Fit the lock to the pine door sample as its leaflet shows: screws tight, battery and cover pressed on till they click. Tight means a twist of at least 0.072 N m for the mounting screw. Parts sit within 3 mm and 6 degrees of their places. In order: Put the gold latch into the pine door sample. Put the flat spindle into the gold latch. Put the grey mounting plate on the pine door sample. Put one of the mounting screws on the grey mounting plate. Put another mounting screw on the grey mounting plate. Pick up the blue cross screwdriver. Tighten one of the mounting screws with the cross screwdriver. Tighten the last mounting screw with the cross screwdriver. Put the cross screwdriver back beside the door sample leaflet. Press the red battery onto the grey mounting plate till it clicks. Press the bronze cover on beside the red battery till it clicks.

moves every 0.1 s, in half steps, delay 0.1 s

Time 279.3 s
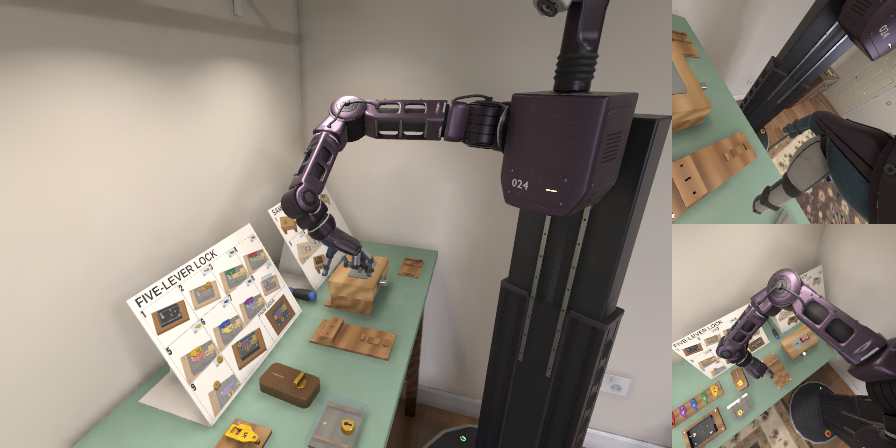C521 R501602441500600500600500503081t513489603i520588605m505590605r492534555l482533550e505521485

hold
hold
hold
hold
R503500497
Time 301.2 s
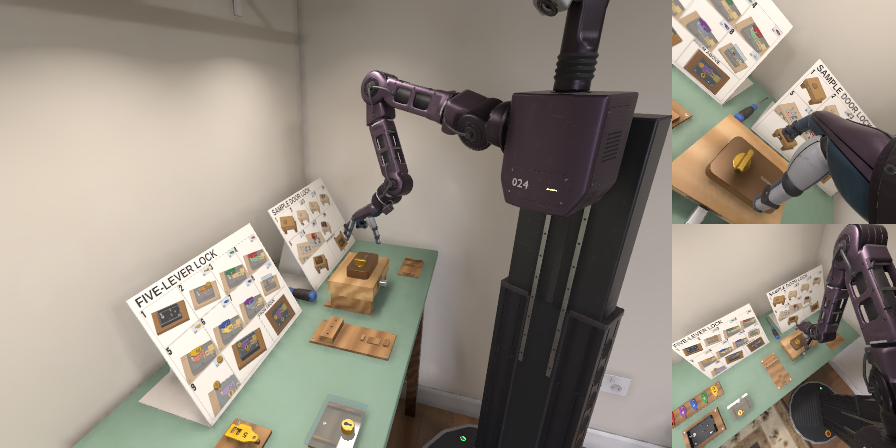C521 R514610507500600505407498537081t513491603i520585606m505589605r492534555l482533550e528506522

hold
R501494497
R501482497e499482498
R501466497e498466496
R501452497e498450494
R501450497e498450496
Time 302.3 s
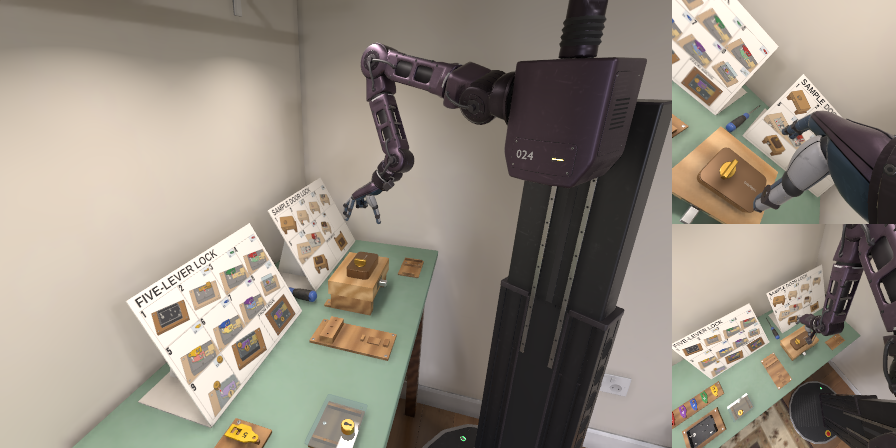C521 R514592507500600505407498536081t513491603i520585606m505589605r492534555l482533550e527488522

hold
hold
hold
hold
hold
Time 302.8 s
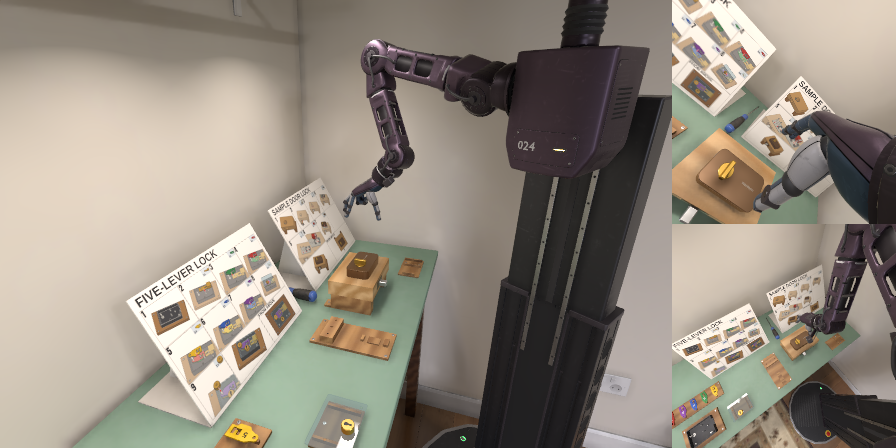C521 R514591507500600505407498536081t513491603i520585606m505589605r492534555l482533550e527487522

hold
hold
hold
hold
hold
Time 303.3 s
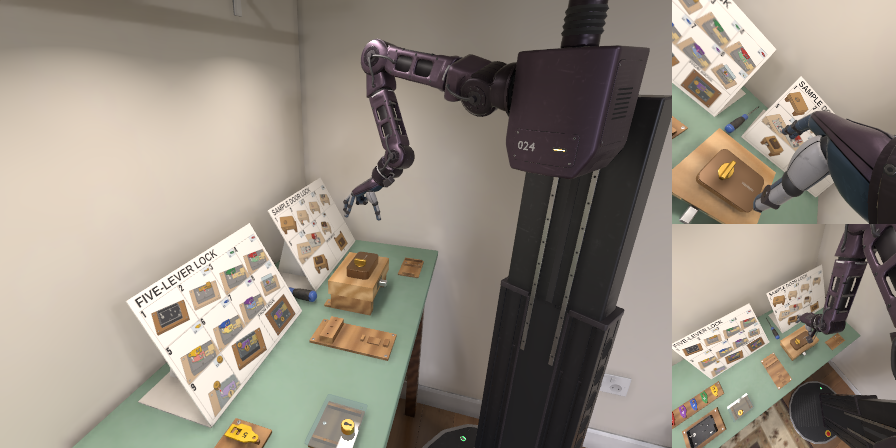C521 R514591507500600505407498536081t513491603i520585606m505589605r492534555l482533550e527487522

hold
hold
hold
hold
hold
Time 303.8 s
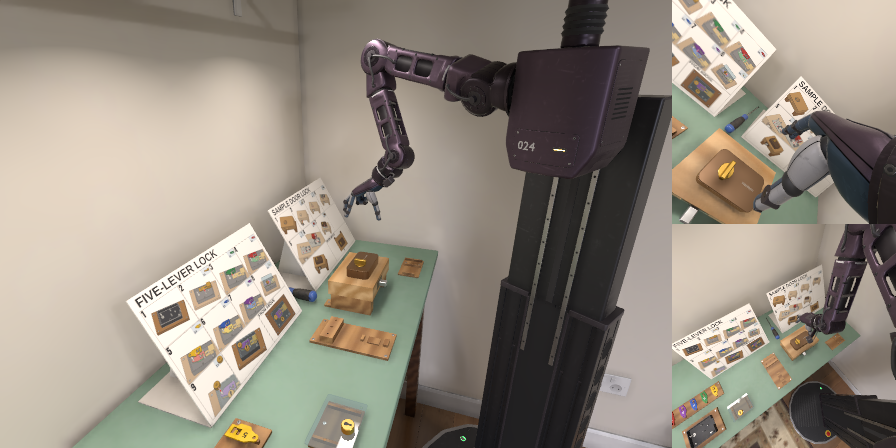C521 R514591507500600505407498536081t513491603i520585605m505589605r492534555l482533550e527487522

done
